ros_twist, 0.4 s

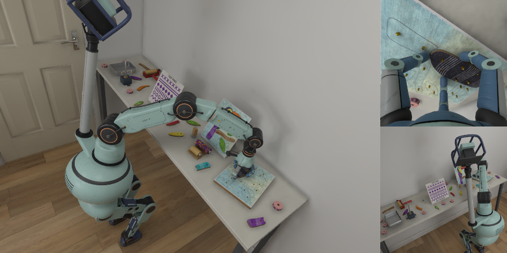R 441 -449 32, 0 0 -100, 98 18 0, 68, tips 0 -41 145, 37 22 145, -37 21 145. Base. Camera -376 -856 981, 54 55 -63, 79 -60 15

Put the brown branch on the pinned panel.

twist: {linear: {x: -0.012, y: 0.036, z: 0.060}, angular: {x: -0.19, y: -0.21, z: 0.00}}
gripper: {position: 0.069}
thumb: {thumb_x: 0.000, thumb_y: -0.003, thumb_z: 0.000}
index: {index_x: 0.000, index_y: 0.000, index_z: 0.000}
middle: {middle_x: 0.000, middle_y: 0.000, middle_z: 0.000}
cmd_vel: {linear: {x: 0.000, y: 0.000}, angular: {z: 0.000}}
